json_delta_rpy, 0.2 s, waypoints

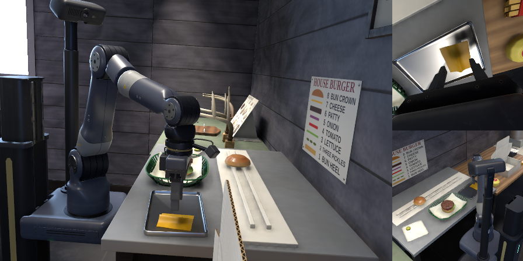R 392 -312 63, 0 -1 -100, -4 -100 1, 58. Base. Camera 444 -1068 391, -2 98 -19, 100 3 6

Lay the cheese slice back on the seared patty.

{"arm": {"position": {"x": 1.5, "y": 1.8, "z": -18.4}}, "base": {"forward": 0.1, "left": 0.0, "turn_left": 0.0}}
